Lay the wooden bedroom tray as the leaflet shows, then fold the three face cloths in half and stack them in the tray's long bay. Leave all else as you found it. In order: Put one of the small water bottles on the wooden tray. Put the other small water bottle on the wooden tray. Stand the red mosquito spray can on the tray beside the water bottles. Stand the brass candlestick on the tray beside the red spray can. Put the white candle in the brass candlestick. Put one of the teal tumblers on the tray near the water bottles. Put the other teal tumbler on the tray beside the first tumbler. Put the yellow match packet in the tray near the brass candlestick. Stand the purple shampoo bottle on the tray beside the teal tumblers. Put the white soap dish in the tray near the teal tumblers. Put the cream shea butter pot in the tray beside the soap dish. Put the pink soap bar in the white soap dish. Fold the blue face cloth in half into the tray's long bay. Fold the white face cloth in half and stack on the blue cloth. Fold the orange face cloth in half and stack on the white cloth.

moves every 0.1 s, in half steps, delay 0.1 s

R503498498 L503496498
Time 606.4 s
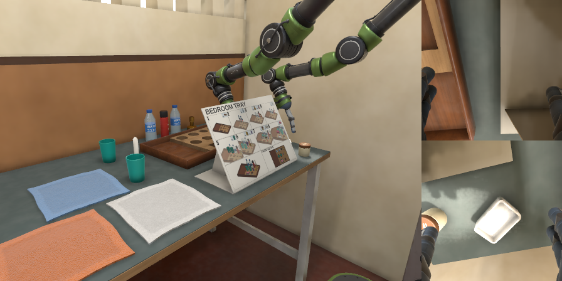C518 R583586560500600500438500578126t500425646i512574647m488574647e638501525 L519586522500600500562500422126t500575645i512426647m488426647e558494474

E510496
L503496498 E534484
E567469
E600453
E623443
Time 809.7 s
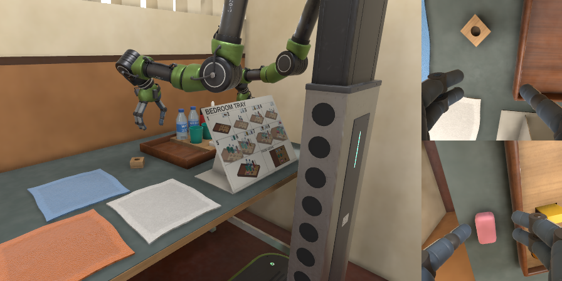C518 R542593630489599498428491431049t500467646i512532647m488532647e584513551 L445568505500600500569500572066t500542645i512459646m488459646e511517454

R468536550
R480522529
hold
R498502504
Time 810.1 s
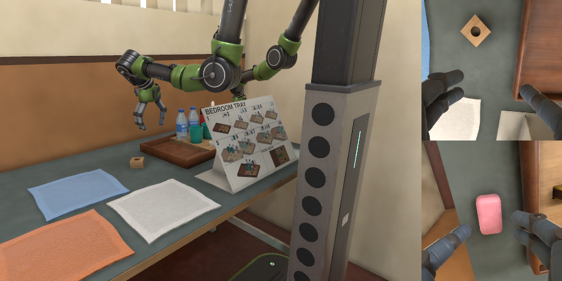C518 R538598636489599498428491431049t500467646i512532647m488532647e578508560 L445568505500600500569500572066t500542645i512459646m488459646e511517454

hold
hold
hold
R502514499500498500500t500501500i500499500m500499500
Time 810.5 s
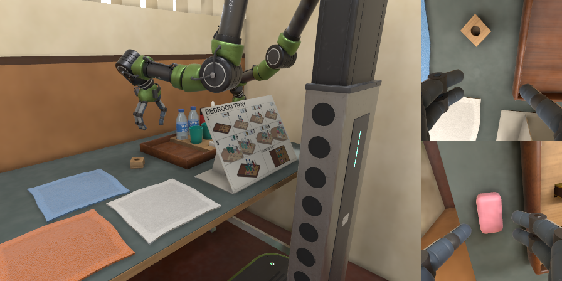C518 R538598636489599499428491431049t500467646i512532647m488532647e578508560 L445568505500600500569500572066t500542645i512459646m488459646e511517454

R502528499503496500500
R502538499
R502540499t500501500
R503536497500500500500
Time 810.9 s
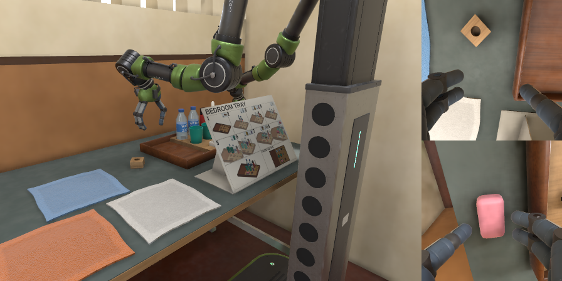C518 R538604636489599499429492430047t500467646i512531647m488532647e577506562 L445568505500600500569500572066t500542645i512459646m488459646e511517454

R503532497
R503522497
R502516499
hold
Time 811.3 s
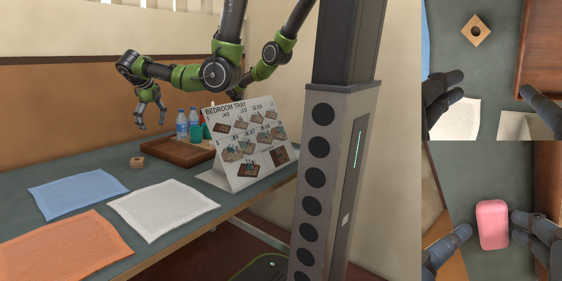C518 R538607636489599499429492430047t500468646i512531647m488532647e574504565 L445568505500600500569500572066t500542645i512459646m488459646e511517454

hold
hold
hold
Rt500505500i500495500m500495500
hold
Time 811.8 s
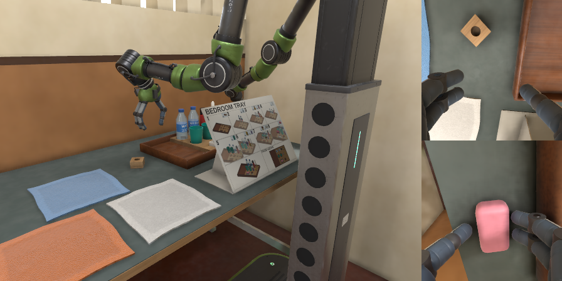C518 R538608637489599499429492430043t500470646i512529647m488530647e574503566 L445568505500600500569500572066t500542645i512459646m488459646e511517454

Rt500506500i500494500m500495500
Rt500506500i500494500m500495500
Rt500506500i500494500m500495500
Rt500503500i500498500m500495500
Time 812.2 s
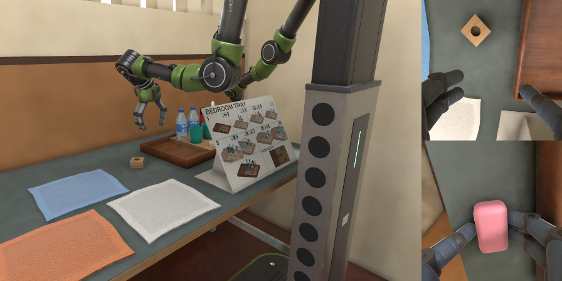C518 R538608637489599499429492430033t500475646i512525647m488525647e574503566 L445568505500600500569500572066t500542645i512459646m488459646e511517454

Rt500503499i500497499m500498499
Rt500508497i500493498m500494498
Rt500513495i500490497m500491497
Rt500514495i500489497m500490497
hold
Rm500489497
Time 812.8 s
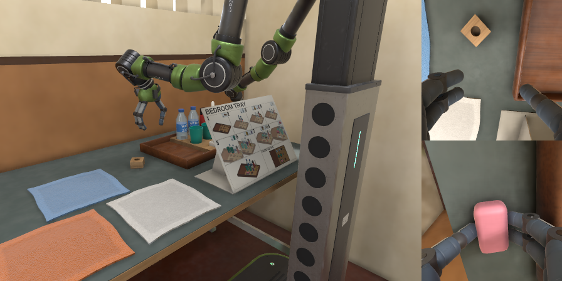C518 R538608637489599499429492430031t500476645i512524647m488525647e574503566 L445568505500600500569500572066t500542645i512459646m488459646e511517454

Ri500488496
hold
hold
hold
hold
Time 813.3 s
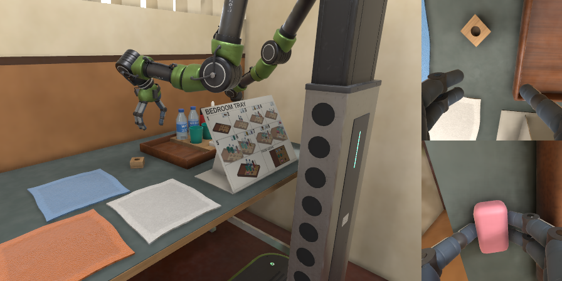C518 R538608637489599499429492430031t500476645i512524647m488525647e574503566 L445568505500600500569500572066t500542645i512459646m488459646e511517454

hold
R502496496
hold
hold
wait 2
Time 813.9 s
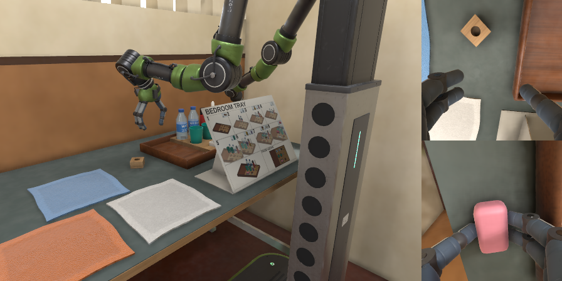C518 R538608636489599499429492430031t500476645i512524647m488525647e574504566 L445568505500600500569500572066t500542645i512459646m488459646e511517454

R502494499
R502488499
R503472497
R505454496
R507432489
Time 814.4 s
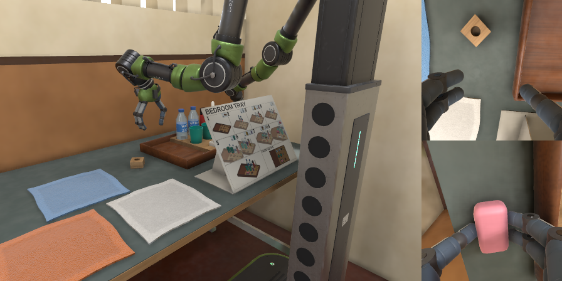C518 R538605636489599499429492430031t500476645i512524647m488525647e576506563 L445568505500600500569500572066t500542645i512459646m488459646e511517454

R512418480
R518422462501504502500
R524434444503510503500
R531456425503516503500
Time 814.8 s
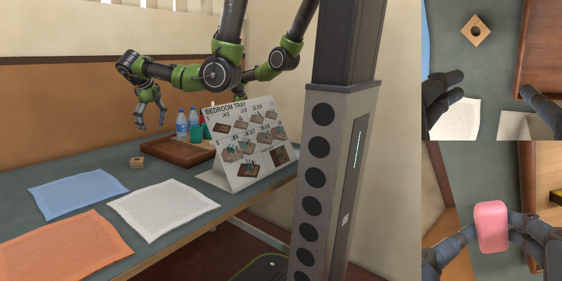C518 R540592631488599500427492432031t500476645i512524647m488525647e583512553 L445568505500600500569500572066t500542645i512459646m488459646e511517454

R534470409504520505500
R539482400504522505500
R540486394504524505500
R540488394504524505500
